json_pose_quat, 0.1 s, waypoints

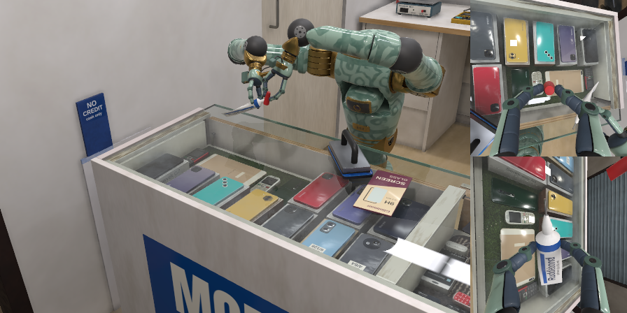R 429 -160 115, 59 42 -69, 74 5 67, 24, tips 0 -17 96, 0 17 97. L 490 -68 176, 44 -26 -86, -12 -97 23, 11, tips 0 12 96, 0 -10 97. Camera 1450 636 652, -67 -57 -48, -63 77 -4
{"right": {"position": [0.429, -0.160, 0.115], "rotation": [0.108, 0.577, 0.716, 0.378], "gripper": 0.024, "thumb": [0.000, -0.017, 0.096], "index": [0.000, 0.017, 0.097]}, "left": {"position": [0.490, -0.068, 0.176], "rotation": [0.127, 0.964, -0.033, 0.231], "gripper": 0.011, "thumb": [0.000, 0.012, 0.096], "index": [0.000, -0.010, 0.097]}}

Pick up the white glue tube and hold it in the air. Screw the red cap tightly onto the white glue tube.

{"right": {"position": [0.433, -0.157, 0.123], "rotation": [0.067, 0.645, 0.607, 0.460], "gripper": 0.009, "thumb": [0.000, -0.011, 0.095], "index": [0.000, 0.006, 0.094]}, "left": {"position": [0.466, -0.076, 0.201], "rotation": [0.149, 0.961, 0.008, 0.234], "gripper": 0.000, "thumb": [0.000, 0.004, 0.094], "index": [0.000, 0.001, 0.093]}}
